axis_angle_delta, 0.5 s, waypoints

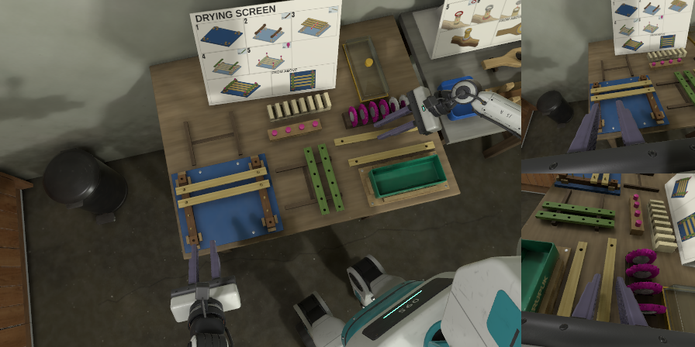R 515 -329 843, 24 61 -75, 93 -37 0, 30. L 474 294 1056, 68 -25 -68, -34 -94 0, 31. Base. Camera 366 203 1921, 21 -13 -97, -54 -84 -1

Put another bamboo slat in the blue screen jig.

right position: 0.1 0.0 -2.5; rotation: -0.85 0.52 0.08 0.3
left position: 0.0 0.0 0.0
base: 0.0 0.0 0.0
